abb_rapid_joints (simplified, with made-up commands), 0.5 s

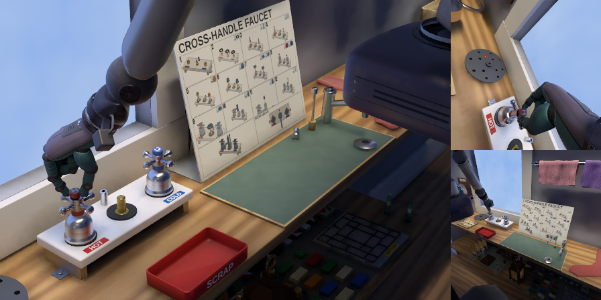R joints -54 69 -14 87 1 -11 5, 499 384 147, 11 -13 -98, 72 69 -1, 6, tips 16 32 124, 16 61 126, 7 45 63, -10 43 56, -22 42 51. Torso joints 870. Base. Camera -370 872 734, 64 -61 -47, -69 -73 1
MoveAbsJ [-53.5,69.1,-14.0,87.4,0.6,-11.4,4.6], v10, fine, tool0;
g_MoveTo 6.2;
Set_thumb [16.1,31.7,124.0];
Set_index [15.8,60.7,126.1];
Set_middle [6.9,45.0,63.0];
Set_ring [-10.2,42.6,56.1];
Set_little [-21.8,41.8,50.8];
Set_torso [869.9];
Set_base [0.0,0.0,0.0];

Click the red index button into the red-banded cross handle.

MoveAbsJ [-53.5,69.5,-14.0,87.1,0.7,-11.5,4.7], v10, fine, tool0;
g_MoveTo 0.0;
Set_thumb [17.1,47.6,119.0];
Set_index [17.9,42.6,120.1];
Set_middle [6.9,45.1,63.0];
Set_ring [-10.4,42.9,56.1];
Set_little [-21.1,41.0,51.2];
Set_base [0.0,-0.1,0.0];
